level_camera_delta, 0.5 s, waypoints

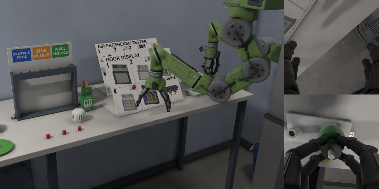R 413 573 1806, 1 100 1, 74 -1 67, 20, tips 18 -17 147, 18 18 147, -18 18 147, -18 -18 147. L 72 615 1398, -4 100 6, 98 5 -22, 126, tips 18 74 147, 18 -74 147, -18 -74 147, -18 74 147. Base. Camera 691, 1 37 93, 100 -3 0

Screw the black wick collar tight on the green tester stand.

R500500500500510500480t500519491i500472486m500472486r500528486 L501500500500500500500 B500500500
